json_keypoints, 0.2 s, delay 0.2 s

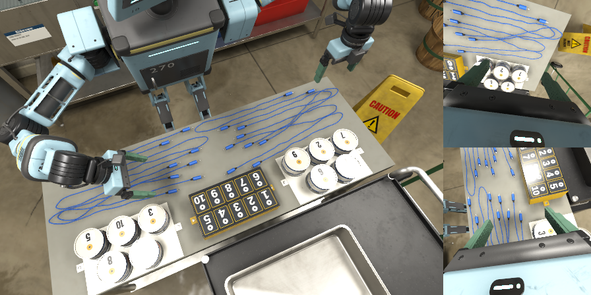R 509 -212 183, 8 64 -76, 100 -3 7, 110. L 443 430 279, 0 0 -100, 0 100 0, 110. Base. Camera 825 -92 876, -41 15 -90, 37 93 -1
{"right": {"points": [499.8, -289.3, 274.7, 444.2, -210.0, 178.6, 573.8, -214.2, 188.0]}, "left": {"points": [443.1, 430.2, 398.8, 443.1, 495.2, 278.8, 443.1, 365.2, 278.8]}, "base": [0.0, 0.0, 0.000]}

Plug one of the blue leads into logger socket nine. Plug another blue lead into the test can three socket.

{"right": {"points": [509.8, -259.0, 266.1, 451.4, -187.3, 165.8, 581.1, -195.8, 168.3]}, "left": {"points": [443.1, 430.2, 398.3, 443.1, 495.2, 278.3, 443.1, 365.2, 278.3]}, "base": [-0.1, 0.1, 0.000]}
